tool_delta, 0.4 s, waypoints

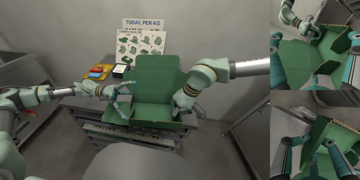R 191 414 292, -16 99 3, -97 -16 19, 7, tips 0 -23 144, 4 -4 143, -5 -3 143. L -6 353 335, 97 9 -22, -23 50 -84, 142, tips 0 96 138, 82 -48 138, -82 -47 138. Base. Head 11 41. Camera 1303, 0 66 75, 100 0 0

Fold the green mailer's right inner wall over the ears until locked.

R499499498483500500521t500524487i467487469m533487471 L500500501501500500499t500498501i500500500m500500500 B500500500
